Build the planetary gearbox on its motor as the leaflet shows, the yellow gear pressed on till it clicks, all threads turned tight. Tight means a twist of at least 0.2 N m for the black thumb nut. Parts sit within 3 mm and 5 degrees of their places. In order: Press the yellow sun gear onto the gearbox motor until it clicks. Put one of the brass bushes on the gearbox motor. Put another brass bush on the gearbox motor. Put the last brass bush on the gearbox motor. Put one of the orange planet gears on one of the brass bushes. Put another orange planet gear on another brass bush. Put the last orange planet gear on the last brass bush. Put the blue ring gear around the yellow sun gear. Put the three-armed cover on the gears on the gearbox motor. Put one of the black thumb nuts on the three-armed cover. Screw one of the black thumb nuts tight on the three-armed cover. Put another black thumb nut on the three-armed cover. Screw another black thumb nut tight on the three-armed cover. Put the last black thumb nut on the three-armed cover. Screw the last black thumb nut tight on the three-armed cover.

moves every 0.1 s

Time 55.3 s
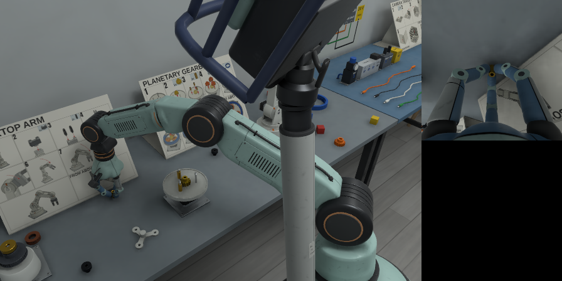C535 R419695457500600500425500566009t500488647i511507647m489507647e497607427

Rt500501499i498498499m502499499
Rt500504497i494496496m506497496
Rt500508496i490494493m510494494
Rt500509496i489493493m511494494
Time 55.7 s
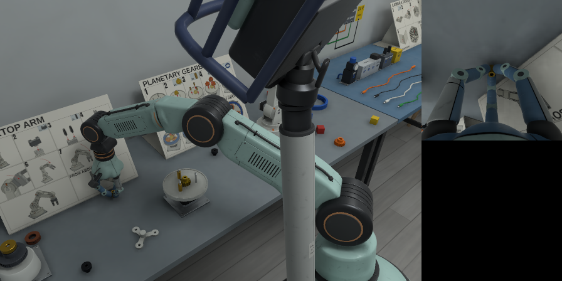C535 R419695457500600500425500566007t500488646i510506646m490506646e497607427

Ri489494494m510494494
Ri490494494
Rt500508496
hold
hold
